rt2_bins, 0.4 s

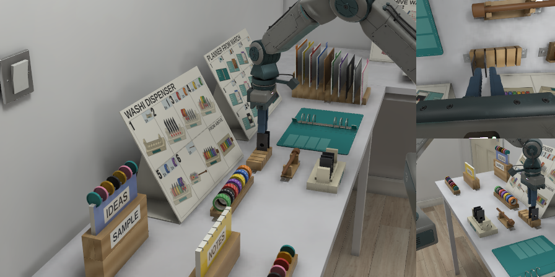R 558 -228 879, 0 0 -100, 18 98 0, 13. Camera 428 1382 1515, 16 -91 -38, -98 -17 -1

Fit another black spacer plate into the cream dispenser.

0 128 128 111 128 128 128 225
